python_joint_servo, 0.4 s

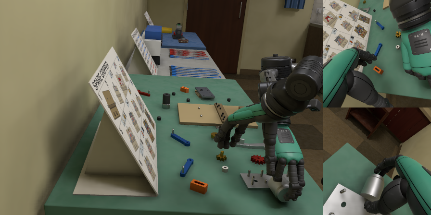R joints 93 5 -84 81 94 -59 -23, 447 197 34, 0 0 -100, -8 100 0, 64, tips 15 8 124, 24 86 126, 7 87 125, -10 40 66, -21 39 60. L joints 77 58 -44 94 97 -82 -30, 553 244 132, 0 -1 -100, -49 87 -1, 96, tips 15 12 123, 21 -106 124, 4 -106 125, -13 -107 122, -28 -104 102. Torso joints 181. Base. Camera 751 840 446, -2 -94 -35, -100 0 5
right.servo_j([1.624, 0.080, -1.460, 1.411, 1.633, -1.038, -0.395])
right.gripper.move(0.064)
right.move_thumb(0.015, 0.008, 0.124)
right.move_index(0.024, 0.086, 0.126)
right.move_middle(0.007, 0.087, 0.125)
right.move_ring(-0.010, 0.040, 0.066)
right.move_little(-0.021, 0.039, 0.060)
left.servo_j([1.336, 1.011, -0.769, 1.635, 1.691, -1.436, -0.521])
left.gripper.move(0.096)
left.move_thumb(0.015, 0.012, 0.123)
left.move_index(0.021, -0.106, 0.124)
left.move_middle(0.004, -0.106, 0.125)
left.move_ring(-0.013, -0.107, 0.122)
left.move_little(-0.028, -0.104, 0.102)
torso.move(0.181)
base.move(0.000, 0.000, 0.000)

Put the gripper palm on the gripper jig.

right.servo_j([1.624, 0.081, -1.459, 1.411, 1.633, -1.038, -0.396])
right.gripper.move(0.058)
right.move_thumb(0.015, 0.013, 0.124)
right.move_index(0.024, 0.082, 0.126)
right.move_middle(0.007, 0.082, 0.125)
